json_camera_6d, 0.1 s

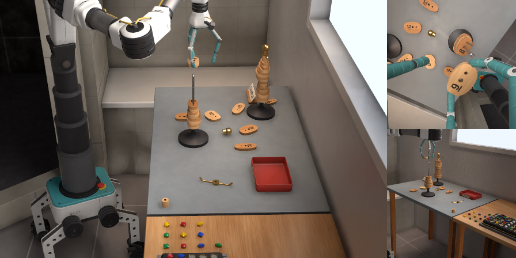R 22 -262 2162, 0 83 55, -100 1 -3, 79, tips 0 -52 199, 37 22 200, -38 20 200. Base. Camera 1285, 0 -84 -54
{"arm": {"position": [0.022, -0.262, 2.162], "rotation": [0.029, 0.551, -0.834, -1.000, 0.013, -0.027], "gripper": 0.079, "thumb": [0.000, -0.052, 0.199], "index": [0.037, 0.022, 0.200], "middle": [-0.038, 0.020, 0.200]}, "base": [0.000, 0.000, 0.000]}

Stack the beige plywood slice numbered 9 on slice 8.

{"arm": {"position": [0.019, -0.233, 2.136], "rotation": [0.029, 0.547, -0.836, -1.000, 0.009, -0.029], "gripper": 0.064, "thumb": [0.000, -0.052, 0.199], "index": [0.012, 0.019, 0.196], "middle": [-0.012, 0.017, 0.196]}, "base": [0.000, 0.000, 0.000]}
